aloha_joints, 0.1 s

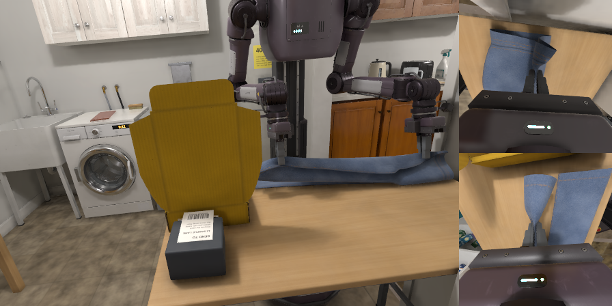R joints -19 8 -18 118 32 -83 78, 382 -181 115, 23 0 -97, -97 1 -23, 4. L joints -16 -7 19 110 -20 -79 90, 399 293 85, 23 0 -97, 97 -1 23, 5. Torso joints 882. Base. Camera 1115 -391 436, -93 7 -35, 10 99 -8
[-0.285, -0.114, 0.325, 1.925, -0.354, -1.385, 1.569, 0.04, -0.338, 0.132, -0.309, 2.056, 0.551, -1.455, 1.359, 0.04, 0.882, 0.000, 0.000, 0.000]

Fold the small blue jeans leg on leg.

[-0.317, -0.092, 0.348, 1.941, -0.505, -1.328, 1.719, 0.00, -0.384, 0.132, -0.312, 2.082, 0.553, -1.396, 1.356, 0.00, 0.882, 0.000, 0.000, 0.000]
